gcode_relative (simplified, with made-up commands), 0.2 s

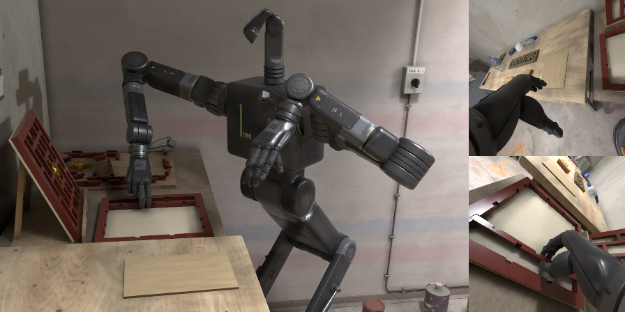R 365 -204 873, 2 1 -100, 60 80 2, 7, tips 15 35 124, 24 57 125, 6 58 125, -10 43 56, -22 41 51. L 338 254 1081, 0 0 -100, -100 0 0, 96, tips 15 12 123, 21 -106 124, 4 -106 125, -13 -107 122, -28 -104 102. Base. Camera 1240 1020 1497, -69 -66 -30, -70 72 2

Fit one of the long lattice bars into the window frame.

T1 G91 G1 X0.4 Y0.2 Z0.3 A0.0 B0.0 C0.0 S0.0
T1 M100 (thumb) -1.9 -12.6 4.1
T1 M100 (index) 1.2 7.0 2.4
T1 M100 (middle) -0.2 5.1 1.3
